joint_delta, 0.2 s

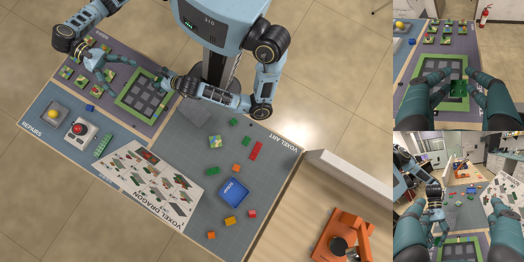R joints 25 44 -8 112 118 -82 45, 420 -124 366, -6 95 -30, 99 2 -11, 112, tips 19 -66 131, 19 66 131, -19 66 131, -19 -66 131. L joints 18 25 -57 126 46 -64 73, 305 -102 159, 7 -76 -64, -100 -9 1, 21, tips 19 19 132, 19 -19 131, -19 -21 131, -19 21 132. Torso joints 781. Base. Camera 514 264 1115, -12 -9 -99, -58 82 -1

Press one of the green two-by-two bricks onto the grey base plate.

R498501502499502499498500 L501498499499499498501501t500500499i500500500m500519494r500482494 B504549519
